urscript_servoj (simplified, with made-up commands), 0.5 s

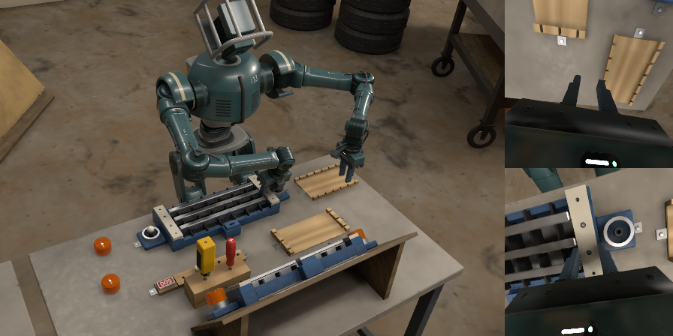R joints 79 14 -92 94 -81 89 80, 342 9 69, -34 0 -94, 0 100 0, 34. L joints 89 55 -91 103 89 -89 -48, 460 262 132, 0 0 -100, -99 10 0, 30. Torso joints 435. Base. Camera 1508 -858 1296, -65 44 -61, 52 85 7
right: servoj([1.3759, 0.2391, -1.6117, 1.6491, -1.4200, 1.5592, 1.4022])
right: rq_move(177)
left: servoj([1.5597, 0.9611, -1.5878, 1.8004, 1.5548, -1.5473, -0.8336])
left: rq_move(185)
set_torso([0.435])
set_base([0.000, 0.000, 0.0000])

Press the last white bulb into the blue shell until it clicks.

right: servoj([1.3899, 0.2408, -1.6006, 1.6571, -1.4053, 1.5714, 1.4097])
right: rq_move(153)
set_base([0.000, 0.000, -0.0001])
